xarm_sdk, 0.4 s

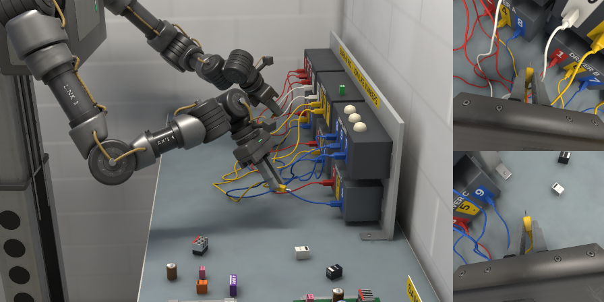R 607 -241 129, 52 -20 -83, -42 -91 -4, 13. L 617 203 144, 52 37 -77, 54 -84 -4, 13. Base. Camera 577 -1592 813, -6 91 -41, 100 5 -2
right.set_servo_cartesian([607.3, -241.5, 128.9, -177.1, -33.7, -26.6])
right.set_gripper_position(100)
left.set_servo_cartesian([616.5, 202.7, 143.7, -177.3, -39.9, 31.1])
left.set_gripper_position(101)
base.move(0.0, 0.0, 0.0)

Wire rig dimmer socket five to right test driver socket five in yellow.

right.set_servo_cartesian([620.1, -189.8, 106.8, -174.7, -32.1, -13.2])
right.set_gripper_position(0)
left.set_servo_cartesian([635.4, 120.6, 173.0, -186.6, -38.2, 23.2])
left.set_gripper_position(0)
base.move(-0.1, 0.0, 0.0)
